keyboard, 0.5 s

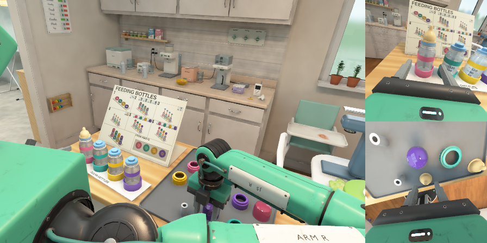R 98 509 460, 0 100 0, 83 0 -56, 44. L -410 512 745, 55 9 83, 83 1 -56, 76. Base. Camera 585, 3 42 91, 100 -6 0

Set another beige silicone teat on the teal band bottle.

R> a2 f21
